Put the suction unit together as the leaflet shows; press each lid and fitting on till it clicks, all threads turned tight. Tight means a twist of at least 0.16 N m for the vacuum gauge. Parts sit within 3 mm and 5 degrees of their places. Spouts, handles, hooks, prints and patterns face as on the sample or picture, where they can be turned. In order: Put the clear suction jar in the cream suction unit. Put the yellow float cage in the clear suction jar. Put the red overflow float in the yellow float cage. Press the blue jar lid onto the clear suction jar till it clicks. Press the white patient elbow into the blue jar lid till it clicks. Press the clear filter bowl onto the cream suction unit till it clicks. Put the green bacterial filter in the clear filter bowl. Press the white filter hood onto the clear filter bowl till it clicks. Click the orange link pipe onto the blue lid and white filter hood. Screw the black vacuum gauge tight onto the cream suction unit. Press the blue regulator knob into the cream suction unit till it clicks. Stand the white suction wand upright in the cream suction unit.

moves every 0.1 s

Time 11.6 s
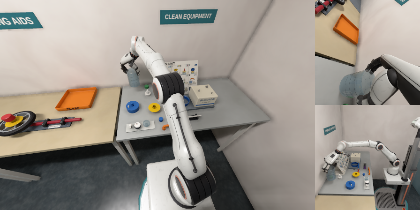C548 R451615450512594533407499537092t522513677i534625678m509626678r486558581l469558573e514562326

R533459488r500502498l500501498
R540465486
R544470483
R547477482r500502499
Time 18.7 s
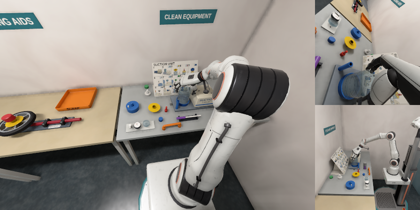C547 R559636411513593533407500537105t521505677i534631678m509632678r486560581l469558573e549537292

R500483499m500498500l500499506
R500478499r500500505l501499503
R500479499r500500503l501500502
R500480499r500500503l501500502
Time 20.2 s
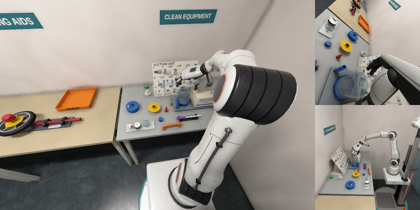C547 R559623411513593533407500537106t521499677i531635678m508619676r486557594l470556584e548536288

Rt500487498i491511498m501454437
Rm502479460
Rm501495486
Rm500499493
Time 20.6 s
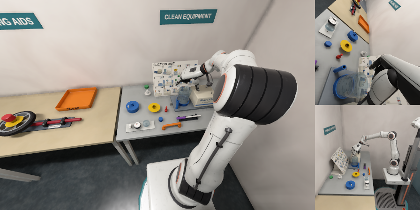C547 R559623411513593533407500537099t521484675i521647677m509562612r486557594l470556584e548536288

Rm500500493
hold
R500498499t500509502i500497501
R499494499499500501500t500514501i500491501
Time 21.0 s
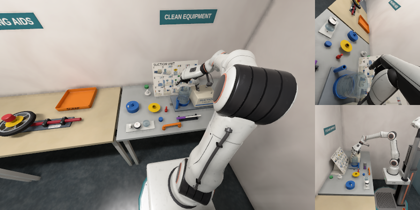C547 R559623411513593533407500537097t521486675i521646677m509562605r486557594l470556584e548536288

R497490499t500516501i500488501
R494490498499501500500t500512500i500488500
R489490496499501501500t500512500i500489500
R483493495499501501500t500514500i500489500
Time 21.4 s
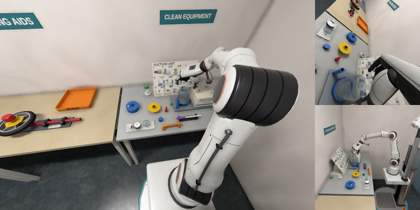C547 R556619410512594531407499538071t521504677i521630678m509562605r486557594l470556584e547535287

R480497494498502501500t500513500i500489500
R476501492497502501500t500511500i500489500
R474505492497502502500t500509495i500489497
R473507492497503502500t500509489i500488490
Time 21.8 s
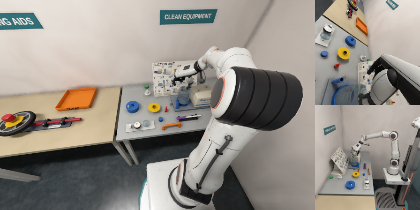C547 R547620407511595528408499540051t521518676i521617678m509562605r486557594l470556584e544534284

R474508492497503502500t500508486i501488482
R473510492497503502500i502489482
R473511492497503503500t501505490i501497491
R474512492496503503500t502506492i500499498
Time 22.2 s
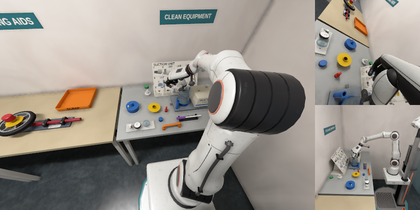C547 R534625404510597522411499545031t522529661i523601658m509562605r486557594l470556584e542534281

R475513492496503503500t502505495i501499499
R475514492497503503500t502502498
R475514492497503502500t502501499
R476514493496503502500t500501499i500499499
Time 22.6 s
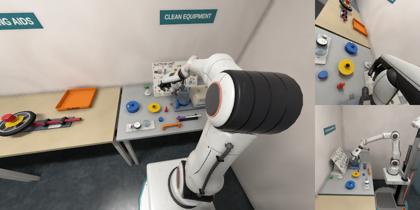C547 R524630401507598516413498549027t524533656i524600657m509562605r486557594l470556584e540534281

R476515493496503503500
R476516493497503503500t499500500
R477516493497503503500
R477517493497503503500
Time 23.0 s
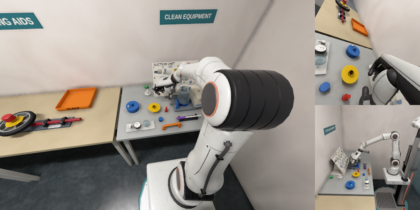C547 R512638397505599509416499554025t524534655i524599656m509562605r486557594l470556584e539534283

R478517493497503502500
R479519493497503502500
R481518494497502502500
R483519494498502502500
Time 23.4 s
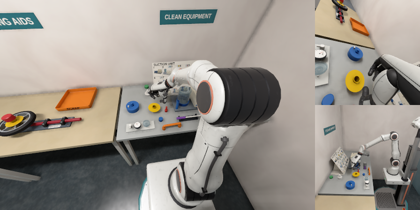C547 R503647394502600504418500557025t524534655i524599656m509562605r486557594l470556584e538535286

R485517495499502502500
R489516496499502502500
R492515497499501501500
R495513498499501501500
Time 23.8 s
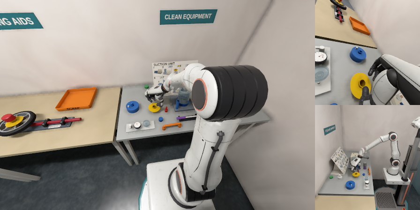C547 R497654393501600501419500559025t524534655i524599656m509562605r486557594l470556584e536536289

R497511498
R499506499
hold
hold
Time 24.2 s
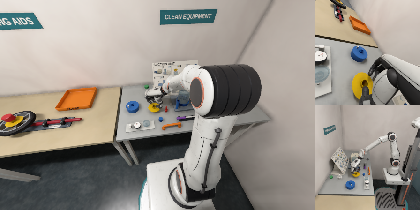C547 R496657392500600501420500560025t524534655i524599656m509562605r486557594l470556584e536536291

hold
hold
R501502500
R501504500
R501505500
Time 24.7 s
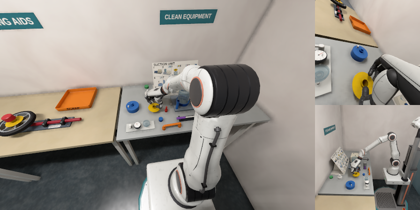C547 R497658393500600501420499560025t524534655i524599656m509562605r486557594l470556584e536536292

R501505500
R501505500
R501505499
R501505499
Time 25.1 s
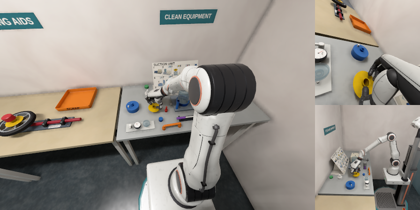C547 R497661393500600501420499560025t524534655i524599656m509562605r486557594l470556584e536537293

R500505499
R500504499
R500505499
R501504499
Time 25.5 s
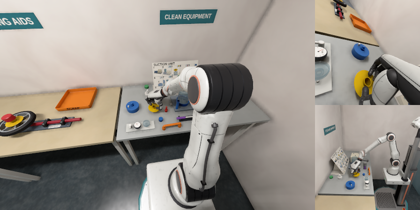C547 R497663393500600501420499560025t524534655i524599656m509562605r486557594l470556584e536537295

R501502499
R501499499
hold
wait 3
Ri499501501
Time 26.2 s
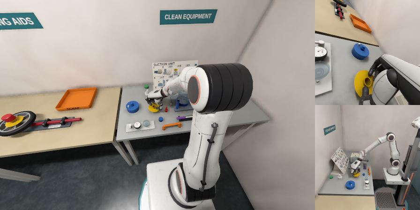C547 R497663393500600501420499560025t524534655i524599656m509562605r486557594l470556584e536537295

Rt500506500i500496501
hold
Rt501505500i501495500
Rt501503500i501495500
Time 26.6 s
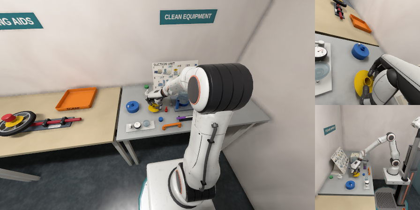C547 R497663393500600501420499560019t524539655i524596657m509562605r486557594l470556584e536537295

Rt500497500i501495500
R500500499i500495500
Ri500495500
Ri500495500
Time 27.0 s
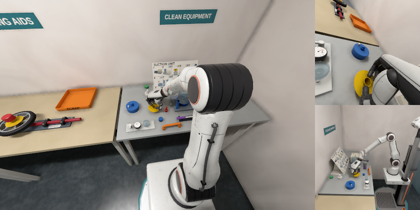C547 R497663393500600501420499560018t524536655i525590656m509562605r486557594l470556584e536537295

Ri501495500
Ri501495500
Rt501506499i500499499r500500499
Rt501509498i500498498m500500496r500501496l500500497
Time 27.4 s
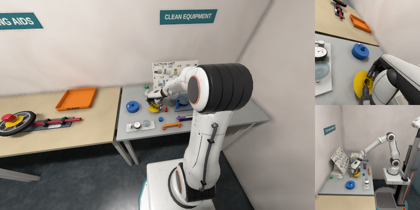C547 R497663393500600501420499560017t524535655i526586657m509562605r486557594l470556584e536537295

Rt501511497i500496497r500500496
Rm500500495r500500496l501500496
Ri501493497m500500495r500500496l501501496
Rt501507498r500500496
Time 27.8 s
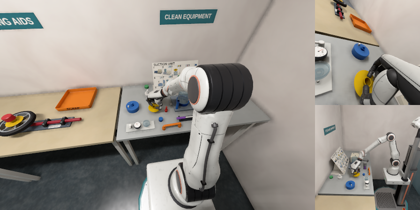C547 R497663393500600501420499560014t524539654i525588656m509562599r486557589l470556580e536537295

Ri501493498m500500496r499501496l501501497
Rm500500496r499501496l500501497
hold
Rm500500496r500501496l500501497
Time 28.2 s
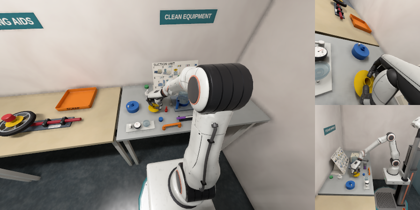C547 R497663393500600501420499560014t524539654i525587656m509562594r486558584l470558576e536537295

Rm500501496l500501497
hold
Rm500502498r499502498l500501498
hold
hold
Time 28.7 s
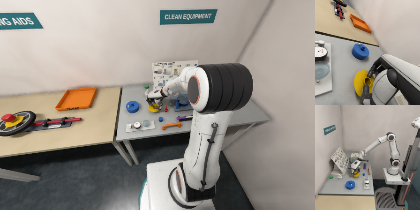C547 R497663393500600501420499560015t524539654i525587656m509564590r485560580l469559572e536537295

Rt500507498m500500499r500502499
hold
R501500499
hold
hold
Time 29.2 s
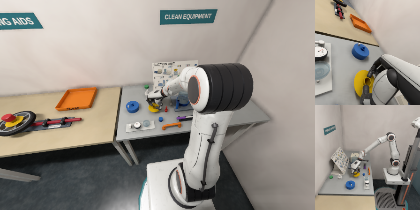C547 R497663393500600501420499560015t524539655i525587656m509564589r486561579l469559572e536537295

R501491500
R503481500
R508470502
R514464504
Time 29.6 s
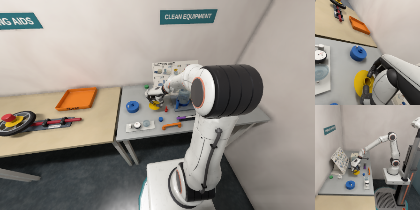C547 R499654393500600501420499560015t524539655i525588657m509564589r486561579l469559572e536536291

R522460507
R529459510
R536461512
R539465513499500500500
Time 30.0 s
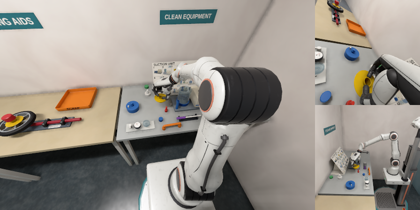C547 R512638398500600501420499560015t524539655i525588657m509564589r486561579l469559572e539535286

R542467514
R543470514
R544473514
R545475515
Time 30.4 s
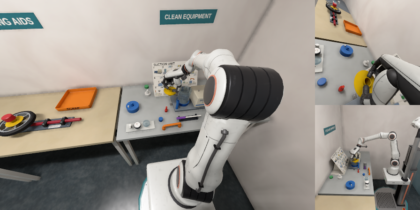C547 R527627403499600501420499560015t524539655i525588657m509564589r486561579l469559572e543536289

R547477516
R548481516
R549486516
R547493515500500500500
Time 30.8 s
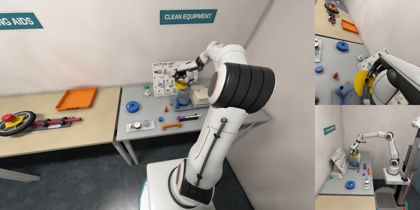C547 R550618411499600501420499560015t524539655i525588657m509564589r486561579l469559572e548539297

R536509511
R522523507
R510529503
R502524500
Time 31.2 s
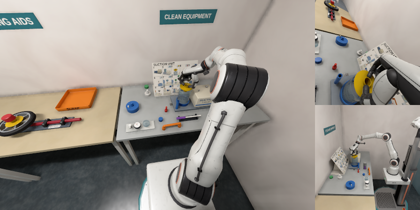C548 R559628414499600500420499560015t524539655i525588657m509564589r486561579l469559572e553543304

R500513498
R499503498
hold
hold
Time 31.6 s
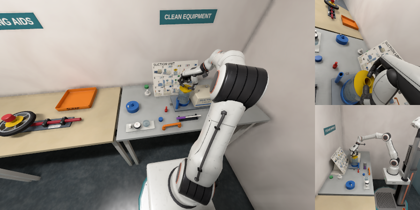C547 R559630414499600501420499560015t524539655i525588657m509564589r486561579l469559572e554543304

hold
hold
Ri502492496
R499498499
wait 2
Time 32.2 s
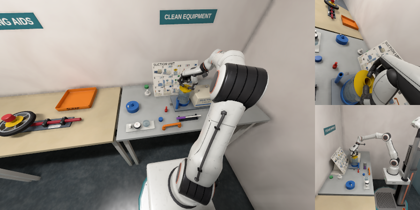C547 R558630414499600501420499560015t524539655i526587656m509564589r486561579l469559572e553543304

hold
R500500498
R500501498
R500502498t501507498i500493497
R500503498
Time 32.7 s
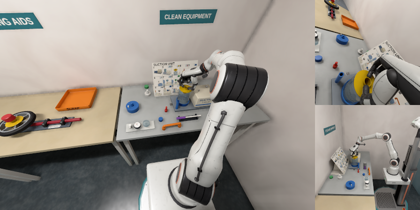C547 R558631414499600501420499560015t524539655i525587656m509564589r486561579l469559572e553543304

R500503499
R500503499
R500504499
R500504499
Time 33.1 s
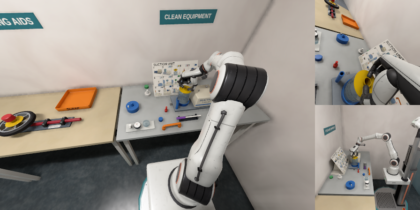C547 R558633414499600501420499560015t524539655i525587656m509564589r486561579l469559572e554543304

R500503499
R500503498
R500504498
hold
R500499499
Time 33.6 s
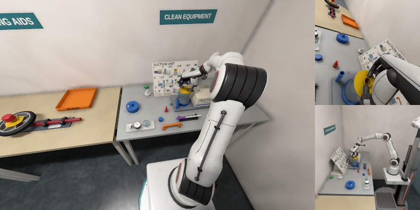C547 R559634414499600501420499560015t524539654i525587656m509564589r486561579l469559572e554543305

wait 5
R500500499t501506498i501495498
R500501499t500502499i500498499
Rt500499500i500501500
Rt500499500
Rt500498500i500502500
Rt500497500i500502500
Rt500495500i499507500m500499502r500499501l500499501
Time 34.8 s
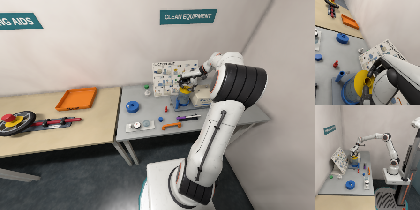C547 R559634414499600501420499560019t523537654i525589655m509564589r486561579l469559572e554543305

Rt499491503i498513501m500499508r500496504l501498505
Rt499492503i498514501m500499508r500497509l500498504
Rt499493504i498512501m500500509r500500507l501498508
Rm500500508r500499505l501499505
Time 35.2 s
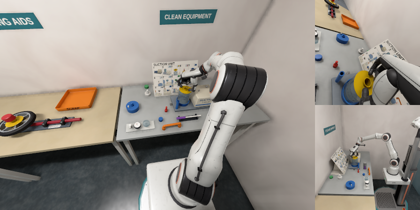C547 R558633414500600501420499560031t523530656i523604656m509563597r486558587l469557577e554543305

Rt501500500i500501500m500499508r500499507l501499507
R500499498t501503499i501494499m500499504r500499505l501499504
R500492498t501506499i501491499m500500498r500501500l501500500
R497482497501499500500t500508498i501490498m500500495r500500496l501501496
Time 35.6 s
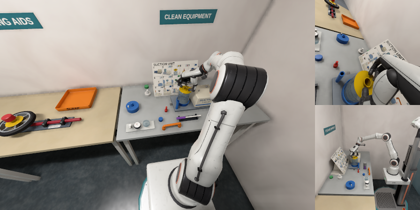C547 R558632414500600500420499560027t523533655i523601656m509562604r486557592l470556584e553543304

R491475494502498499500t500506499r500500496
R481477487504497498500t500497500i500501501m500500504r500499504l500499503
R469490479505496497500t501500500i500498502r500500505
R461503475506495496500t501503501i500497502
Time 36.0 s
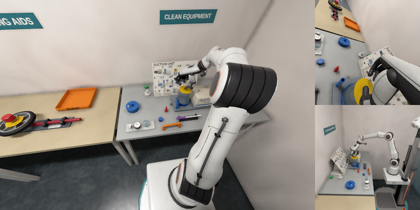C547 R553624410502600505418499557022t523536654i524596655m509562603r486557592l470556583e548538295

R460514474507494496500t501506500
R461520474508493496500t500504499i500498499m500500499r500500499l500500499
R464526475508493496500t500499500i500499500m500500501r499500500l501500500
R467530477508493496500i500499500m500500501
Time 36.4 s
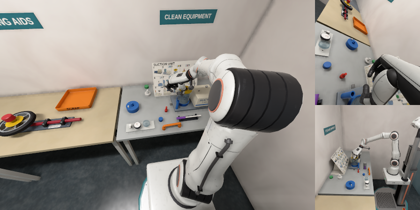C547 R534633399508598518412499548015t524541654i524593656m509562605r486557593l470555584e542534282

R471535479507493496500t500501499i501496499m500500498r500500498l500501499
R476536483507494496500t500502500i500499500m499500500r500500501l500501500
R482537487506495497500i500501500r500500501l500500501
R488534491505496498500m500500502l501499501
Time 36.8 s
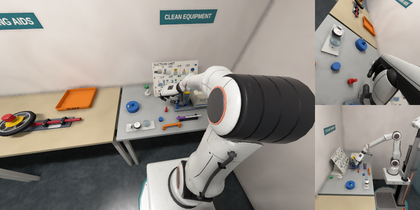C547 R524648393513595529408500540014t524541654i525591656m508562605r486557594l470556584e540533277

R493528494503497499500
R497519497502498499500
R500509499
hold
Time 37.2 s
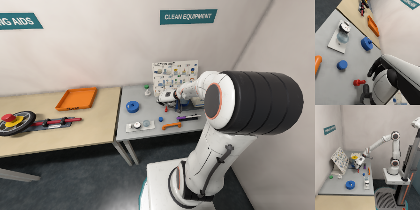C547 R522657391514594532407501537015t524541655i525593656m509562606r486557594l470555585e540534281

hold
R500499500
hold
hold
R500500500
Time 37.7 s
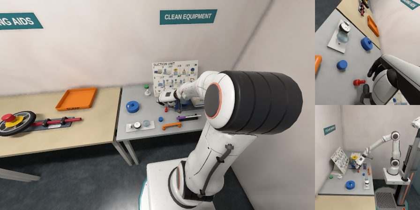C547 R522657392513594532407500537015t524541655i525593656m509562606r486557594l470555585e540534281

hold
hold
hold
R501508500
R502515500500500501500t500503500i500497500
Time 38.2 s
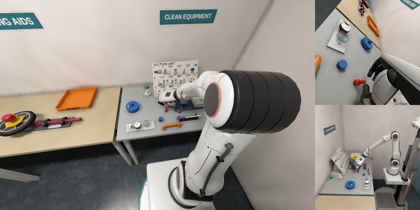C547 R522658392513594532407500537015t524541655i525593656m509562606r486557594l470555585e540534282

R502513499t500505500i500495500
R501505499
Ri500495500
Rt500502500i501495500
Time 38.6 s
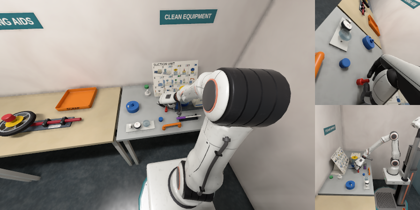C547 R522663392512594532407500537008t524546655i525588657m509562606r486557594l470555585e540534285

R500499500i501495500
Rt500502500i501495500
Rt500503500i500495500
Rt500504500i500495500
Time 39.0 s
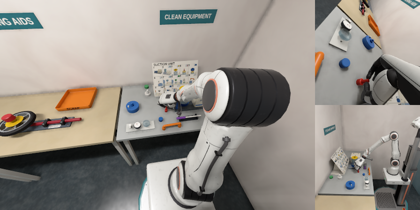C547 R522663392512594532407500537002t524548655i526582657m509562606r486557594l470555585e540534285

Rt500504500i500495500
Rt500500499i500498499r500500499
Rt501502498i501497497m500500497r500500497l500501498
Rt501504497i501495496m500499495r500500496l501500496
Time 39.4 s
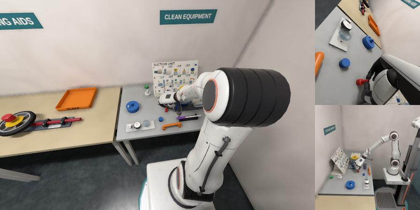C547 R522662392512594532407500537000t524549654i526580656m509562604r486557592l470556584e540534285

Rt501505498i501495497r500500496l501501496
Rt501506498i501495498m500500495r500500496l501501496
Rm500500495r500500496l501501496
Rr500501496
